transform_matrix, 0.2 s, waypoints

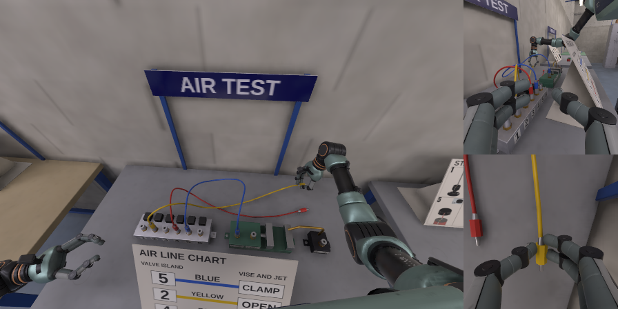R 548 -385 57, 4 19 -98, 99 9 6, 8, tips 0 -12 144, 12 11 146, -12 13 146. L 309 382 182, 20 -98 1, -98 -20 -8, 28, tips 0 23 145, 12 -22 147, -12 -22 146. Base. Camera 133 -7 739, 69 -7 -73, -10 -99 0
right matrix: -0.102 0.994 0.043 0.548 0.978 0.092 0.187 -0.385 0.182 0.062 -0.981 0.057; gripper: 0.008; thumb: 0.000 -0.012 0.144; index: 0.012 0.011 0.146; middle: -0.012 0.013 0.146
left matrix: -0.077 -0.976 0.203 0.309 -0.007 -0.203 -0.979 0.382 0.997 -0.077 0.009 0.182; gripper: 0.028; thumb: 0.000 0.023 0.145; index: 0.012 -0.022 0.147; middle: -0.012 -0.022 0.146
base: 0.000 0.000 0.000

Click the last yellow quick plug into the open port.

right matrix: -0.073 0.995 0.072 0.528 0.935 0.043 0.351 -0.356 0.346 0.093 -0.934 0.064; gripper: 0.000; thumb: 0.000 0.015 0.128; index: 0.012 -0.011 0.135; middle: -0.012 -0.010 0.135
left matrix: -0.078 -0.976 0.204 0.310 -0.007 -0.204 -0.979 0.382 0.997 -0.078 0.009 0.182; thumb: 0.000 0.024 0.146; index: 0.012 -0.023 0.147
base: 0.000 0.000 0.001
